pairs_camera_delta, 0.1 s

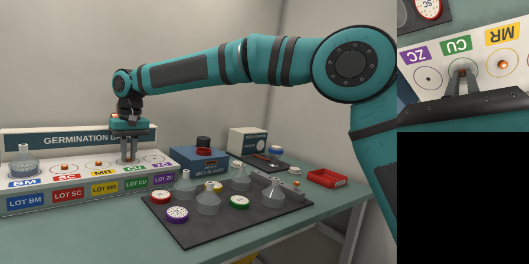R -217 79 781, -9 97 22, -83 5 -55, 17. Base. Camera 354, 9 -97 -22

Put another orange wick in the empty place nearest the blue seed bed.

position x=-1 y=+0 z=-1 rotation rx=+0.0 ry=+0.0 rz=-0.1 grip=+13 | base forward=+0 left=+0 turn_left=+0.0
